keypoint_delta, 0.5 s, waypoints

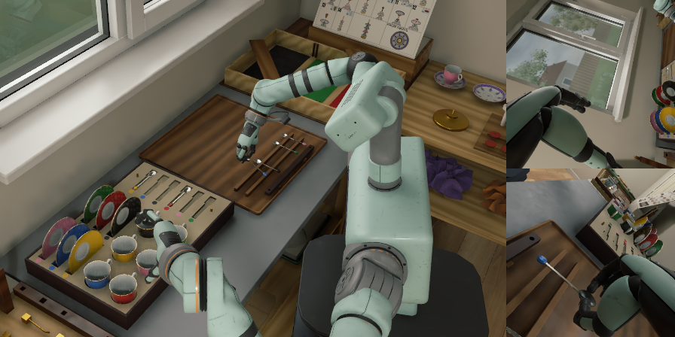R 62 1199 1475, 0 100 0, -58 0 -82, 4, tips 15 26 91, 15 49 92, 6 37 55. L -123 808 742, -54 77 34, 18 50 -84, 81, tips 13 10 103, 18 -89 104, 3 -90 105. Camera 1259, 4 64 77, 100 -7 0

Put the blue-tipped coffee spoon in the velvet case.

R425467473504500489497500511t501507497i501493497m500501498 L500500499500500501500500501t500500500i500500500m500500500
